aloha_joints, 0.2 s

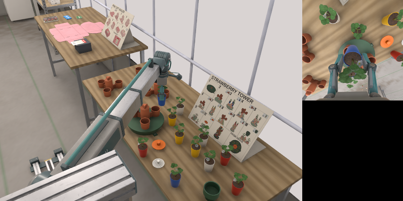R joints 55 96 157 189 0 -96 67, 504 -660 896, 0 0 -100, -84 54 0, 49. Torso joints 553. Base. Camera -490 -14 1729, 70 -40 -59, -51 -86 -2
[0.967, 1.671, 0.157, 0.189, -0.005, -1.671, 1.170, 0.51, 0.553, 0.000, 0.000, 0.000]

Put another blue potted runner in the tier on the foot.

[0.923, 1.637, 0.158, 0.189, -0.001, -1.636, 1.213, 0.48, 0.553, 0.000, 0.000, 0.000]
